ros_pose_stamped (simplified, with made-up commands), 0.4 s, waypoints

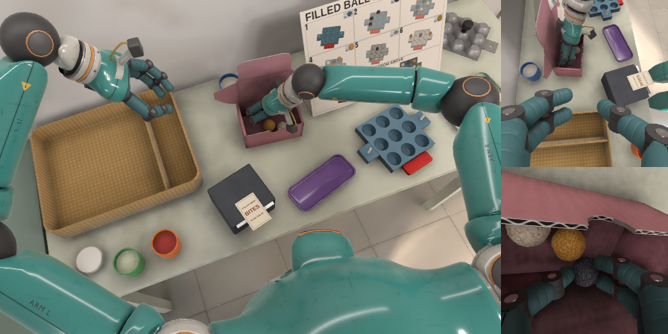R 568 6 35, 29 38 -88, -30 91 29, 20, tips 0 -19 145, 12 18 146, -12 19 146. L 482 206 310, 2 -57 -82, -100 -2 -1, 25, tips 0 22 145, 12 -20 146, -12 -20 146. Base. Camera 61 112 885, 40 -5 -92, -22 -97 -4
right_pose: {position: {x: 0.5684, y: 0.0060, z: 0.0351}, orientation: {x: -0.123, y: 0.961, z: 0.176, w: 0.176}}
right_gripper: {position: 0.0196}
right_thumb: {thumb_x: 0.0000, thumb_y: -0.0186, thumb_z: 0.1454}
right_index: {index_x: 0.0115, index_y: 0.0176, index_z: 0.1462}
right_middle: {middle_x: -0.0115, middle_y: 0.0187, middle_z: 0.1461}
left_pose: {position: {x: 0.4821, y: 0.2064, z: 0.3104}, orientation: {x: 0.682, y: -0.668, z: 0.216, w: 0.205}}
left_gripper: {position: 0.0253}
left_thumb: {thumb_x: 0.0000, thumb_y: 0.0220, thumb_z: 0.1450}
left_index: {index_x: 0.0115, index_y: -0.0205, index_z: 0.1461}
left_middle: {middle_x: -0.0115, middle_y: -0.0205, middle_z: 0.1461}
base: {forward: 0.0000, left: 0.0000, turn_left: 0.000}

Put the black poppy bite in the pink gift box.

right_pose: {position: {x: 0.5686, y: 0.0070, z: 0.0301}, orientation: {x: -0.124, y: 0.961, z: 0.176, w: 0.176}}
right_gripper: {position: 0.0330}
right_thumb: {thumb_x: 0.0000, thumb_y: -0.0256, thumb_z: 0.1453}
right_index: {index_x: 0.0115, index_y: 0.0246, index_z: 0.1462}
right_middle: {middle_x: -0.0115, middle_y: 0.0247, middle_z: 0.1461}
left_pose: {position: {x: 0.4820, y: 0.2069, z: 0.3105}, orientation: {x: 0.684, y: -0.666, z: 0.214, w: 0.207}}
left_thumb: {thumb_x: 0.0000, thumb_y: 0.0222, thumb_z: 0.1450}
left_index: {index_x: 0.0115, index_y: -0.0208, index_z: 0.1462}
left_middle: {middle_x: -0.0115, middle_y: -0.0208, middle_z: 0.1462}
base: {forward: -0.0004, left: 0.0002, turn_left: 0.000}
